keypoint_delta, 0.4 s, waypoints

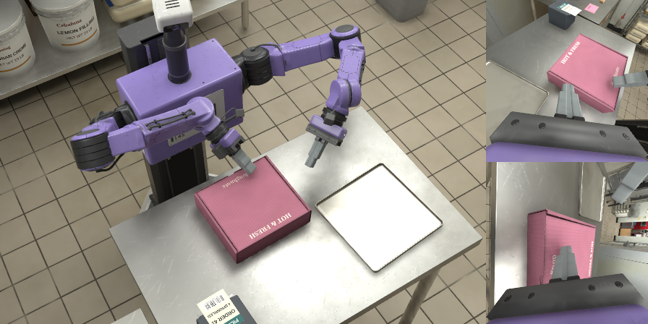R -10 1450 1012, 64 62 -45, 50 -79 -36, 0. L 156 1396 991, -44 64 -63, -82 0 57, 0. Base. Camera 2440, -2 81 58, 100 2 0

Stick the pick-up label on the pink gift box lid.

R474467424487513497501489485 L500500500 B500500500
